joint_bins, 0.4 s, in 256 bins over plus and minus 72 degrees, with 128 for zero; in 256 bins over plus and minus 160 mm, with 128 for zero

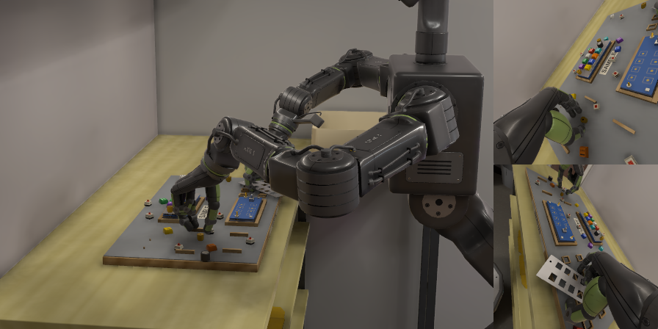R joints 86 71 -100 133 64 -46 27, 376 -178 23, 0 1 -100, 72 70 1, 37, tips 15 11 113, 15 83 114, 6 43 75, -10 40 66, -22 39 59. L joints 74 61 -76 119 65 -61 31, 465 185 52, 0 0 -100, -86 51 0, 22, tips 15 -28 124, 24 -65 125, 6 -65 125, -10 -40 66, -21 -39 60. Torso joints 339. Base. Camera 174 1693 581, 13 -96 -26, -99 -13 0

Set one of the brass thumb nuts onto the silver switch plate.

127 128 128 128 127 129 128 52 128 131 127 128 125 127 128 128 125 128 128 124 129 128 125 124 128 127 128 124 132 129 35 128 125 128 128 132 128 128 131 128 128 128 128 128 128 128 128 128 128 128
